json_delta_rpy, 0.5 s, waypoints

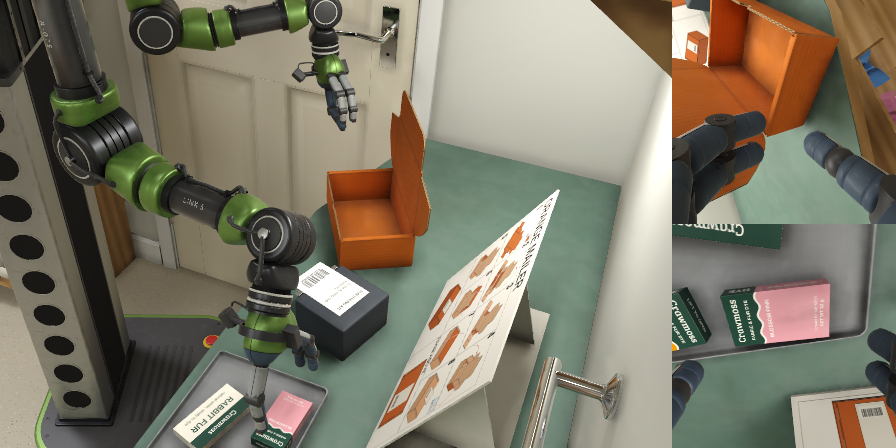R 389 -505 90, 16 -8 -98, 47 88 1, 109, tips 0 -63 146, 12 62 147, -12 62 147. L 488 167 146, 29 -71 -64, -24 60 -76, 25, tips 0 22 145, 12 -20 146, -12 -20 146. Base. Camera 437 -1145 908, 2 78 -62, 100 -1 2

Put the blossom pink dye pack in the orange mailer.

{"right": {"position": {"x": -4.8, "y": 0.1, "z": -69.0}, "rotation": {"roll": 0.1, "pitch": 0.2, "yaw": -0.9}, "thumb": {"thumb_x": 0.0, "thumb_y": -0.2, "thumb_z": 0.0}, "index": {"index_x": 0.0, "index_y": 0.0, "index_z": -0.4}, "middle": {"middle_x": 0.0, "middle_y": 0.0, "middle_z": -0.1}}, "left": {"position": {"x": 0.2, "y": 0.0, "z": -0.1}, "rotation": {"roll": 0.0, "pitch": 0.1, "yaw": 0.0}, "thumb": {"thumb_x": 0.0, "thumb_y": -0.3, "thumb_z": -0.1}, "index": {"index_x": 0.0, "index_y": 0.3, "index_z": 0.0}}, "base": {"forward": 0.0, "left": -0.1, "turn_left": 0.0}}
